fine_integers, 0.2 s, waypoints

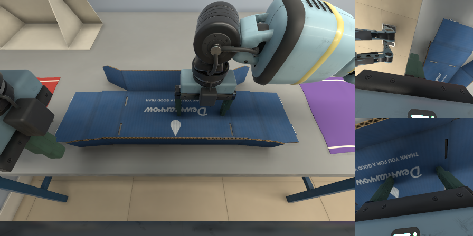R 487 -63 15, 1 0 -100, -1 -100 0, 105. L 334 201 113, 0 0 -100, 100 2 0, 0. Base. Head 0 56. Camera 229 0 363, 56 0 -83, 0 -100 0
48662,-6257,1486,-31410,126,-163,10517,33397,20129,11253,21982,22396,6,0,0,0,0,-4,9790

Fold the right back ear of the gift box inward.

48543,-6278,588,-31328,87,-4,10591,33817,20280,9530,21992,22396,11,18,56,37,1,-3,9785
